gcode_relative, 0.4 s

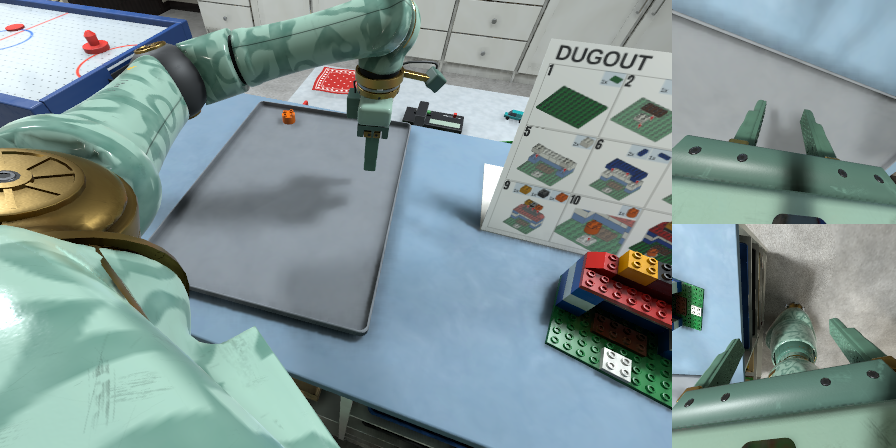R 339 -323 296, 0 0 -100, -63 -78 0, 110. L 530 359 87, 1 -1 -100, -76 -65 0, 45. Base. Head 50 51. Camera 190 58 444, 41 48 -78, 76 -65 0

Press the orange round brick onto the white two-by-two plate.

T2 G91 G1 X-1.3 Y116.3 Z-23.8 A0.4 B-0.2 C7.0 S45.4
